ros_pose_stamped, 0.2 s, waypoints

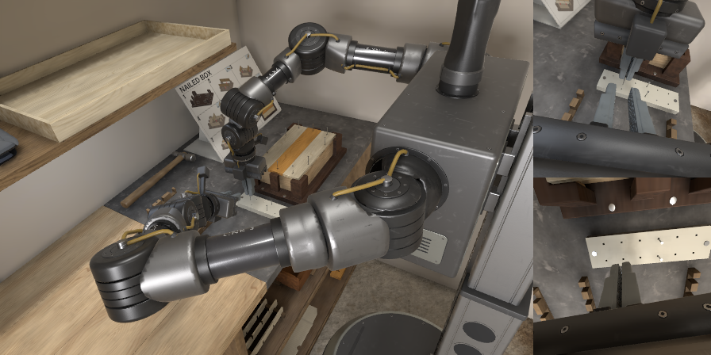R 534 26 870, 0 -2 -100, -99 -16 0, 3. L 529 105 911, 14 -86 -48, -99 -16 0, 18. Base. Camera -36 672 1589, 48 -62 -62, -83 -56 -9
right_pose: {position: {x: 0.5336, y: 0.0258, z: 0.8704}, orientation: {x: 0.762, y: -0.647, z: 0.010, w: 0.008}}
right_gripper: {position: 0.0026}
left_pose: {position: {x: 0.5289, y: 0.1046, z: 0.9112}, orientation: {x: 0.657, y: -0.557, z: 0.388, w: 0.327}}
left_gripper: {position: 0.0179}
base: {forward: 0.0000, left: 0.0000, turn_left: 0.000}

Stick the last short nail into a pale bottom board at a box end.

right_pose: {position: {x: 0.5340, y: 0.0230, z: 0.9204}, orientation: {x: 0.761, y: -0.649, z: 0.006, w: 0.002}}
right_gripper: {position: 0.0000}
left_pose: {position: {x: 0.5289, y: 0.1012, z: 0.9116}, orientation: {x: 0.657, y: -0.557, z: 0.388, w: 0.327}}
